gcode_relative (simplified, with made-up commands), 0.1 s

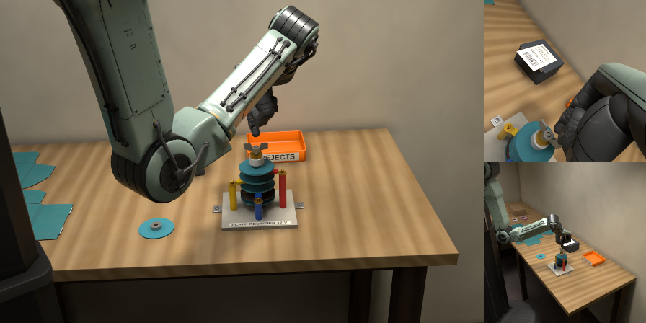R 443 212 1042, 0 0 -100, 16 99 0, 0, tips 27 53 97, 24 58 149, 8 53 90, -14 48 80. Base. Camera -135 -673 1528, 46 76 -47, 84 -54 -5

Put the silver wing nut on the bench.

M100 (thumb) -0.7 -0.2 3.6
M100 (index) -1.0 5.0 1.4
